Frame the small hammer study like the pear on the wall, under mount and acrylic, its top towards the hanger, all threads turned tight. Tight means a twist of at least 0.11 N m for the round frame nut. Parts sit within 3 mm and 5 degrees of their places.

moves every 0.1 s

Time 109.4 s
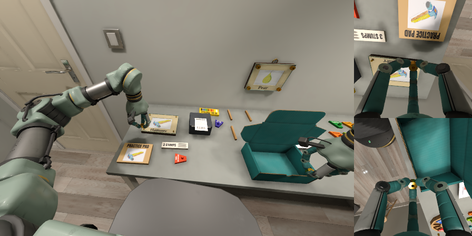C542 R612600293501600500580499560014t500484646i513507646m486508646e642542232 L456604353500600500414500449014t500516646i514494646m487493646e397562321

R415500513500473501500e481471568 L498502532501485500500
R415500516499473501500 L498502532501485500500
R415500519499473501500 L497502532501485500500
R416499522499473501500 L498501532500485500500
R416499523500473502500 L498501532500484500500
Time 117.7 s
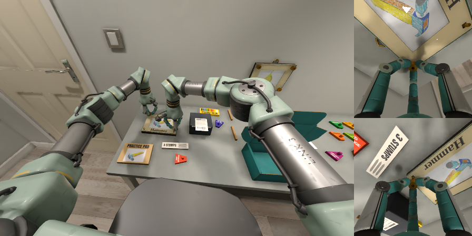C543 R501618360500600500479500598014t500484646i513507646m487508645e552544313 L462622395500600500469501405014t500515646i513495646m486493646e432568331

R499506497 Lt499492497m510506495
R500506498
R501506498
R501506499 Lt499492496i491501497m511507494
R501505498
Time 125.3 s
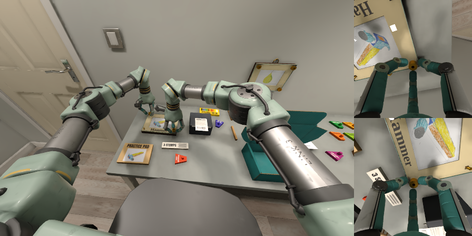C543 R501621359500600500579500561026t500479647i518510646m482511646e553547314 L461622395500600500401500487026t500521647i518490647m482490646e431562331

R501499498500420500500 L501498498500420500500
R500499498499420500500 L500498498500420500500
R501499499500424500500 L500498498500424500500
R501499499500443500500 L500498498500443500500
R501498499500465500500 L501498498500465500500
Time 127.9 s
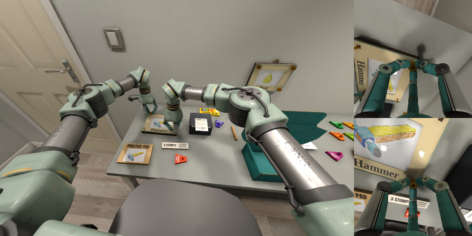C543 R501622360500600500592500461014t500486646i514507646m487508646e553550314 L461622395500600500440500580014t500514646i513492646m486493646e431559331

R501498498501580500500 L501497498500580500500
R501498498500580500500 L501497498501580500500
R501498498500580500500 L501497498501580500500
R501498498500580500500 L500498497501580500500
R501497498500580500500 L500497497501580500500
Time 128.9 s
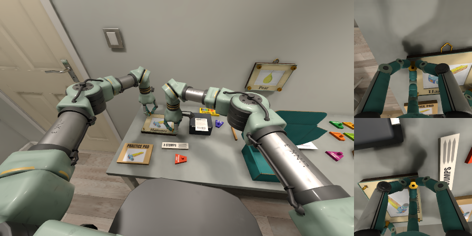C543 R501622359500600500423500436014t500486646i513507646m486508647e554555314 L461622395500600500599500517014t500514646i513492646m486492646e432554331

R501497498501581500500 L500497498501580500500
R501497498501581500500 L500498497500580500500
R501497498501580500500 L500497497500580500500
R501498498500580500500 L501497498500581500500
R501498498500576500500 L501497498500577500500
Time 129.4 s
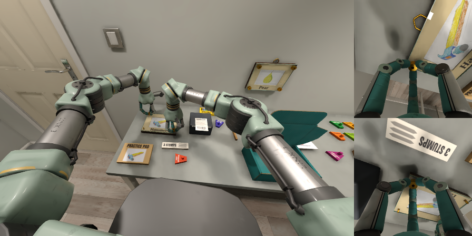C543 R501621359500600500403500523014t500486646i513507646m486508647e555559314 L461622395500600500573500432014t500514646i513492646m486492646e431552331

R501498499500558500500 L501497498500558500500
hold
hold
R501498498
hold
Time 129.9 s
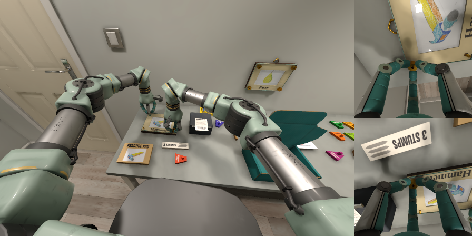C543 R501621359500600500433500574014t500486646i513508646m486508647e555561314 L461622395500600500521499402014t500514646i513493646m486492646e432552331

hold
Rt500505497i492498496m508494495 Lt500495498i492504496m509504496
R501498498500499500500t500502499i497499499m503498499 L500498498501499500500t500498500i497501499m503501499
R501498498500498500500t500499500i501500500m499500500 L500498498501498500500t500501500i501500500m499500500
R501497498500494500500t500498500i502501500m498501500 L500498498501494500500t500502500i502499500m498499500
R501497498500476500500t500496500i503502500m497501500 L500497498500476500500t500503499i503498499m497498499
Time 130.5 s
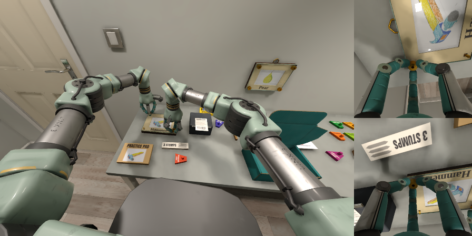C543 R500621359500600500431501572018t500484646i514508646m483509647e555560314 L461622395500600500524500403018t500516646i515492647m484491646e432552331

R501498498500454500500t500496500i504502500m497502500 L500498498500454500500t500503500i503498500m497498500
R501499499500435500500i503502500 L500498498499435500500m498499500
R501499499500425501500t500498500 L501499497500426500500t500502500
R501498499500422500500t500498500i501501500m500501499 L501499497500422500500t500502500i501499500m499499500
R501498499500421500500i501501500 L501498497500421500500t500502500i501499500e503509502
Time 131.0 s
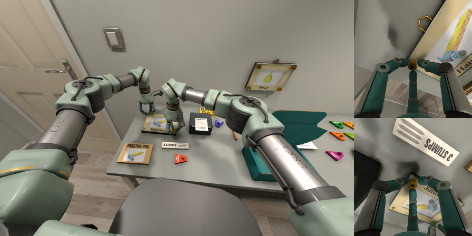C543 R501621360500600500400500509025t500480646i518510646m481510647e555557314 L461621395500600500582500442024t500520646i517490647m482490646e431552331

R501498498500420500500 L500498498500420500500
R500498498500420500500 L500498498500420500500
R501499498500420500500 L500499498500420500500
R501499499500420500500 L501499498500420500500t500501500
R501499499499420500500e495497499 L501498498500420500500
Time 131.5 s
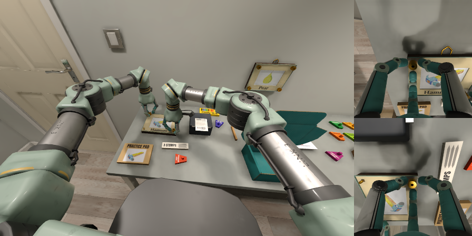C543 R501622360501600500440500420026t500479646i518511646m482511646e554554314 L461622395500600500592500539026t500521646i518489647m481489646e431555331

R501499499499420500500 L501498498500420500500
R501499498499420500500 L501498498500420500500
R501498498500420501500 L501499498500420500500
R501498499500420501500 L501498498500420500500
R501498499500420501500 L501498498500420500500
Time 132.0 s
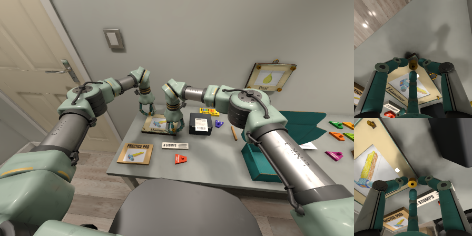C542 R496620359500600500547500412026t500479646i518511646m482511646e549550313 L457620395500600500504500600027t500522646i518489647m481489646e426555330

R501498499500420500500 L500498498500420500500e506511502
R500499498500420500500 L500499498500420500500
R500498498500420500500 L500499498500420500500
R501498498500420500500 L500498498500420500500
R501498499500420501500 L501498498500420500500
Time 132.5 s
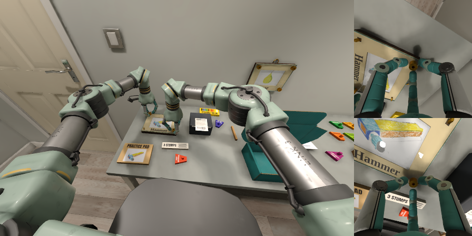C543 R500621360501600500600499494026t500479646i518511646m482511646e553549314 L461622395500600500417500555027t500522646i518489647m481489646e431560331

R501499499500420500500 L501498498500420500500
R501499499500420500500 L501498498500420500500
R501499499500420500500 L501498498500420500500
R501498498500420500500 L501498498500420500500
R501498498499420500500 L501499498500420500500
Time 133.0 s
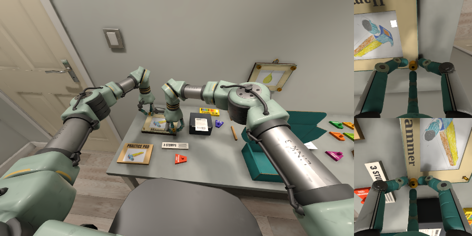C543 R500622360500600500557500582026t500479646i518511646m482511646e552547314 L461622395500600500409500458027t500522646i518489647m481489646e431562331

R501498498499420500500 L501498498500420500500
R501499499500424500500 L501498498500423500500
R501499499500443500500 L500498498500442500500
R501499499500465500500
hold
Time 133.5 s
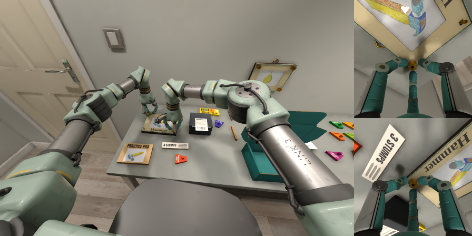C543 R500622360501600500482500598026t500479646i518511646m482511646e552546313 L461622395500600500466500406027t500522646i518489647m481489646e432565331

hold
hold
hold
R501499498t500503500i497498500m503498500 L501499498t500497500i497502500m503502500
R501500498500501500500t500504500i496497500m508495500 L501500498500501500500t500490500i496502500m508505500
R501500498500502501500m505497500 L501500498500502500500i496502500
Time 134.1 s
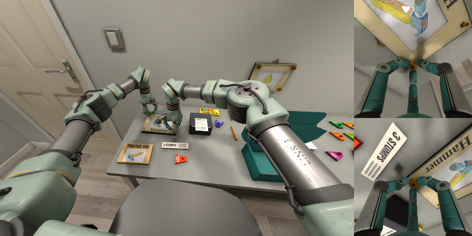C543 R501622360501600500480500598019t500482646i516509647m485509647e551546314 L461622395500600500468500405019t500516646i516491647m485491647e432565331

R501500498500506501500t500504500i496497500m504498500 L501499498500506500500t500496500i496503500m504502500
R500499498500525500500t500504501i496498500m500501500 L501499498500525500500t500501500i498501500m499499500
R500499498500546500500i499500500e498507500 L501499498500546500500t500497498i496503498m505503497
R500499498500565500500t500501499i496498498m504497498 L501499498500565500500t500492497i492505496m510506495
R501499498501574500500t500504496i492496495m509493495 L500498498501574500500t500494498i495503497m509505496
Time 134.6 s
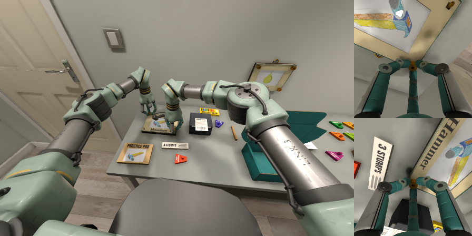C543 R500622360500600500524500597016t500485647i514507647m486509647e552547314 L461622395500600500431500428015t500514646i513492646m486492647e432564331

R502499499501578500500t500506495i489495494m513491493 L501498498501578500500t500494498i495503497
R502498498501579500500t500507496i489496494 L501498498501579500500t500493497i494503496m510505495
R501498498500580500500i489497495 L501497498500580500500i492504496m511506495
R501497498500580500500i489498495m511493494 L501497498500580500500t500492496m512507494
R501497498500581500500e497508501 L501497498500580500500t500492496i491505496m513508493e506498501
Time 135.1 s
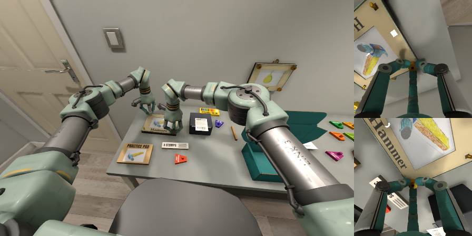C543 R500622360500600499595500532014t500485645i513506646m487508646e552548314 L461622395500600500402500521014t500514646i513492646m486492647e431561331

R501497499501580500500 L501498498500580500500
R501497499501580500500 L500498498500580500500m513507493
R501498498501580500500 L500498497500580500500
R501498498500580500500 L501497497500580500500
R500498498500580500500 L501498497501580500500
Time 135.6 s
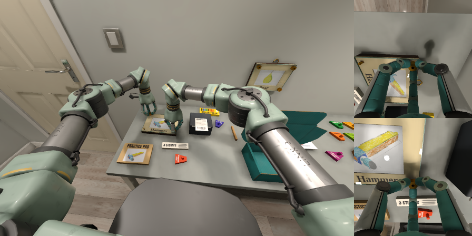C543 R501622360500600500582500443014t500485645i513506646m487508646e553550314 L461622395500600500457500590014t500514646i513493646m485493647e431559331

R500497499500580500500e497509500 L501497498501580500500
R500497499501580500500t500506498i489498495m511492494 L501497498501580500500
R501497499501581500500 L501497498500580500500
R501498498501580500500 L501498497500580500500
R501498498500580500500 L501497497500580500500
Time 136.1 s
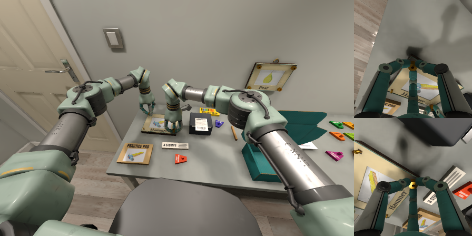C543 R501622360500600500494500400014t500486646i513507646m487508647e554552314 L461622395500600500555500584014t500514646i513493646m486492647e431556331

R500497498500580500500 L501497497500580500500
R500497498500580500500 L501497498501580500500
R500497498500580500500i488498495m511491493e496513500 L501497498501580500500e505498501
R501498498500580500500 L501497498500580500500
R501498499500580500500 L501497498500580500500i491503495m511508493
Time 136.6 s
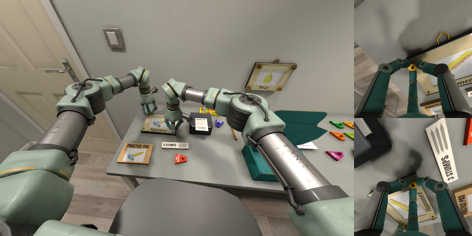C543 R500621360500600500408500462014t500485646i513507646m486508646e554555314 L461622395500600500599500486014t500514646i513493646m486492647e431554331

R501498499500581500500 L501497498500580500500
R501498498500581499500 L501497497500580500500
R501497498500580500500 L500498497501580500500
R501497498500576500500 L500497497501577500500
R501498498501557500500t500506497i489499496 L500497498501558500500
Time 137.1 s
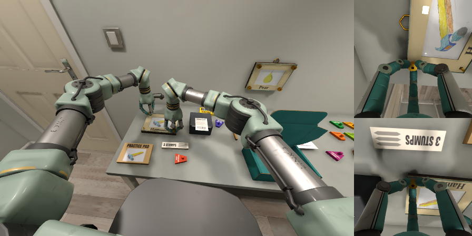C543 R500621360500600500419500558014t500485646i512508646m486507647e554559314 L461622395500600500541500409014t500514646i512492646m485493647e431552331

R501498498500535500500
L501498498500516500500t499493497i494503498m511506495
R501498498500506500500 L500498498t499494497i497502498m509505495
Lt499494497m510505495
Ri490497495m513493493 Lt499494497m511506495
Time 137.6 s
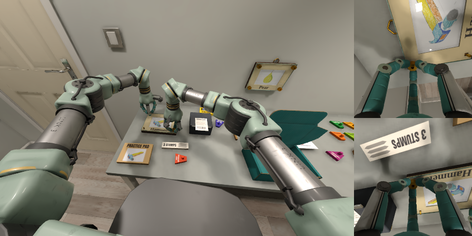C543 R500621360500600500433500574014t500486646i512508646m485507647e554560314 L461622395501600500520500402015t500514646i514492646m486492647e432552331

Lt499494497
Rt500504498i493498497m510495496 Lt499496498i496502498m508505496
R501497498500499500500t500501499i497499499m503498499 L501497498500499501500t500498500i499501500m502502499
Rt500499500i501501500m499500500 Lt500501500i500499500m499500500
R501497498500498500500t500498500i502501500m498501500 L501497498500498500500t500502500i502499500m498499500
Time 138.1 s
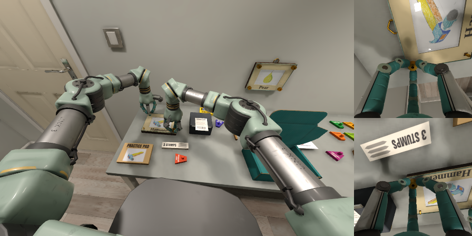C543 R500621360500600500433500574017t500485646i513509647m484508647e554560314 L461622395500600500521500402017t500515647i514492646m485492647e432552331

R501498498500494500500t500497500i503502499m497501499 L501498498500494500500t500503499i503498499m497498499
R501499499500475500500t500496500i503502500m497502499 L501498498500475500500t500504500i504498500m496498500
R501499499500454500500 L501499498500454500500t500504500i502499500m497498500
R501499499500435500500i503501500 L501499498500435500500t500503500i501499501m499499500
R501498498500426500500t500498500m500501500 L501499497500426500500t500502500i501499501
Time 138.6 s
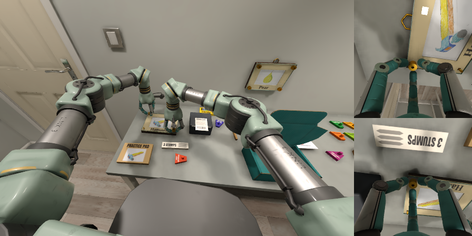C543 R500621360500600500411501547024t500481646i516511646m481510646e554558314 L461621396500600500553500415025t500520647i518490646m481490647e432552331

R501498498500422500500i502500500 L500498497500422500500
R501498498500421500500 L500498498500421500500t500501500
R501499499500420500500 L500498498500420500500
R501499499500420501500t500499501 L501498498500420500500
R501499499499420501500 L501498498500420500500
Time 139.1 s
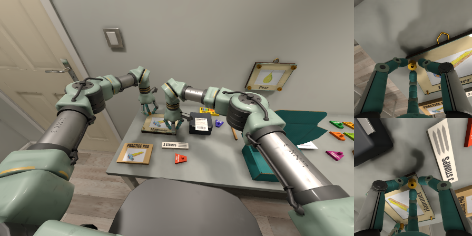C543 R500621360501600500413500450026t500479646i518511646m481511646e554554314 L461621396500600500600500500026t500521646i518489647m482490647e431553331

R501498499500420500500e496496500 L500499498500420500500e505510501
R501499498500420500500 L500499498500420500500
R501499498500420500500 L500499498500420500500
R501499498500420500500 L500498498500420500500
R501498498500420500500 L501498498500420500500
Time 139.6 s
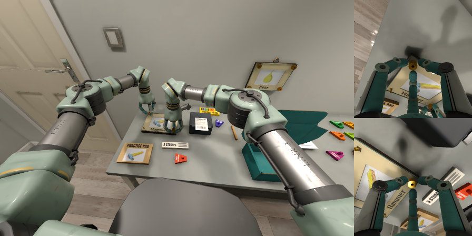C543 R501621360501600500508500400027t500478647i518511646m481511646e553552314 L461621395500600500543500590026t500521646i518489647m482490647e431555331

R501498498500420500500 L501498498500420500500
R500499498500420500500 L501498498500420500500
R501499499500420500500 L501498498500420500500
R501499499500420500500 L501498499500420500500
R501498499499420500500 L501498498499420500500
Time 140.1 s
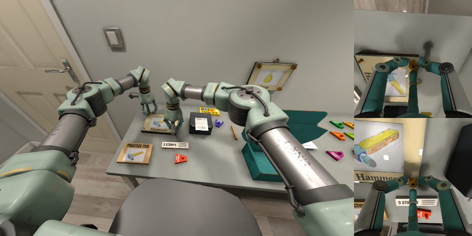C543 R500621360501600500589499455027t500478647i518511646m481511646e553549314 L461621396500600500446500584026t500521646i518489647m482490647e431557331

R501498498499420500500 L501498498499420500500e508512500
R501499498499420500500e495500500 L501499498499420500500
R501499498500420501500 L500499498500420500500
R501500498500420501500 L500499498500420500500
R501499498500420501500 L500499498500420500500
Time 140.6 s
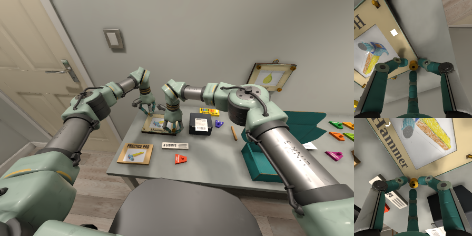C542 R496621359500600500585500553027t500478647i518511646m481511646e548547313 L457621395500600500400500497026t500521646i518489647m482490647e427560330

R501498499500420500500 L500498498500420500500
R501498498500420500500 L500498498500420500500
R501498499500420500500 L501498498500420500500
R501498499500424500500 L501498498500423500500
R501499499500443500500 L501498498500442500500
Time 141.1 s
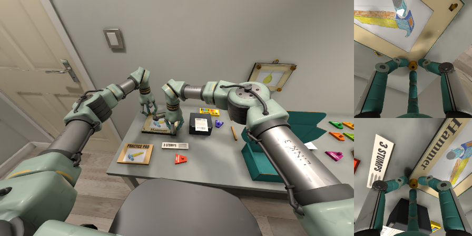C542 R496620359500600500500500600027t500478647i518511646m481511646e547545313 L456621395500600500449500414026t500521646i518489647m482490647e427563330

R501499498500465500500
hold
hold
hold
hold
Rt500505500i497498500m503498500 L501499499t500496500i496502500m504502500
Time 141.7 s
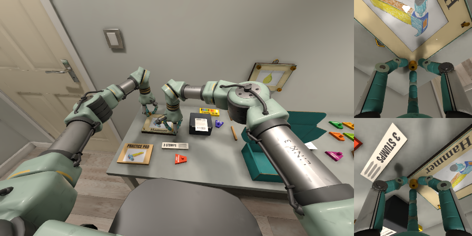C542 R496620359500600500479500598027t500478647i518511646m481511646e547545313 L456621395500600500469500405026t500521646i518489647m482490647e427564330

R501500499500501500500i496498500m508495500 L501499499500501500500t500495500i496503500
R501500499500502500500t500506500m504498500 L501499498500502500500i495503500m504502500
R501500498500506500500t500506500i496497500m505498500 L501499498500506500500t500495500i495503500m504502500
R501499498500525500500t500505500i496497500m500501500 L501498498500525500500t500495500m504502500
R501499498500546500500t500502499i499499499m503499499 L500498498500546500500t500499500i498502499m503501499
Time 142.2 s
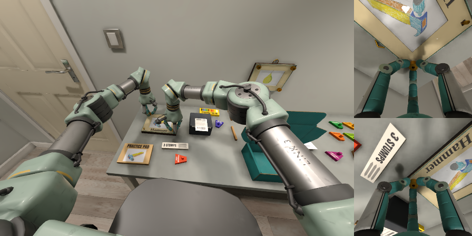C542 R496621359500600500482500598016t500485647i515509647m485508647e547545313 L457621395500600500466500406017t500516647i514492647m485492647e427564330

R501499498500565500500t500504497i494497496m507495496 L500498498500565500500t500496497i494504496m507504496
R501499499500574500500t500505496i492496495m510493495 L500499499500574500500t500493495i490507493m511506493
R501498498500578500500t500505497i491498496m508494495 L501498499501578500500t500492495i489507493m512506493
R501498498501580500500t500506497i490498496m509493495e500509501 L501497498501579500500t500492496i490506494m511505494
R501498498501580500500i489498495m509493495 L500497498501580500500i490505495
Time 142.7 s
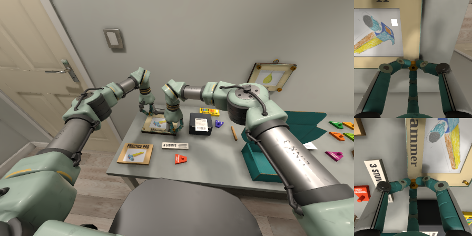C542 R496621359500600499567500574014t500486646i515507646m487508646e547546313 L457621395501600500405500470014t500515646i513493646m486493646e427561330

R501498498501580500500t500507497i487497495m510492495 L500497498501580500500
R502498498500580500500 L500497498501580500500
R502498498500580500500i488498495m510493494 L500497498501580500500
R501498498500580500500 L500497498501580501500
R501498498500580500500 L500497498501580501500
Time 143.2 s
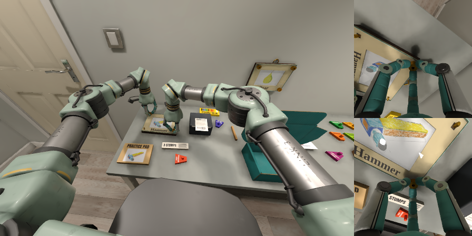C543 R500622360500600500598500481014t500485646i514507646m487507646e553550314 L461623396501600500425500566014t500515646i512493646m486492646e431560331

R501498498500580500500 L500497498500580501500
R501498498500580500500 L500497498500580500500
R501498498500580499500 L501497498500580500500
R501498498500581499500 L501497498500580500500
R501498498500581499500 L501498498501580500500
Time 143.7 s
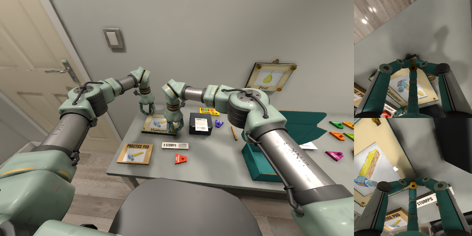C543 R500623360500600499535499406014t500486646i513507646m486507646e553552314 L461623396500600500517500598014t500515646i512493646m486492646e431557331

R501498498501580500500e499511501 L501497498501580500500
R501497498501580500500 L501497498501580500500
R501497498501580500500 L501497497500580500500
R501498498500580500500 L500497497500580500500
R501498498500580500500 L501497497500580500500
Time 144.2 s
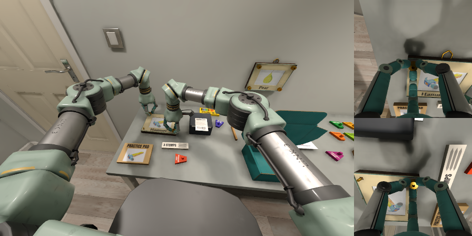C543 R500622360500600500446500416014t500486646i513507646m486507646e554554314 L461622396500600500589500546014t500515646i512493646m486492646e432555331

R501498498500580500500i488498495m512493494 L501497498500580500500
R501497498500580500500 L501497498500580500500
R501498498500580500500 L501498498500580500500
R501498499500580500500e497515499 L501498498500580500500
R501498499500580499500 L501497497501580500500e504502502
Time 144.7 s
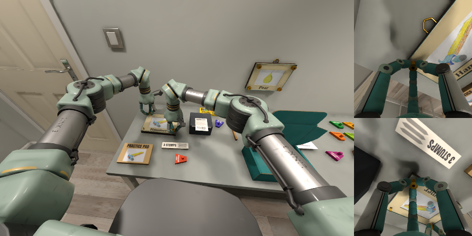C543 R501622360500600500401500512014t500486646i513508646m486507647e555557314 L461622396500600500580500440014t500515646i512493646m486492646e432553331

R501497499500577499500 L501497497501577500500
R501498498500558499500 L501497497500558500500
L500498497500535500500
R500498498501516500500t500505498i490499496m510494495
Rt500504498i492499496m509495495
